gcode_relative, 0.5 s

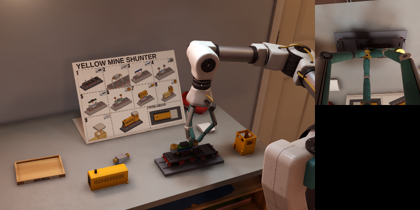R 485 -18 97, 0 0 -100, 65 76 1, 12, tips 0 -13 197, 10 7 198, -12 4 198. Camera -419 768 878, 72 -50 -48, -54 -84 5

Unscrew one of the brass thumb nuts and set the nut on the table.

G91 G1 X0.1 Y-0.3 Z5.1 A-0.3 B0.2 C0.2 S0.0
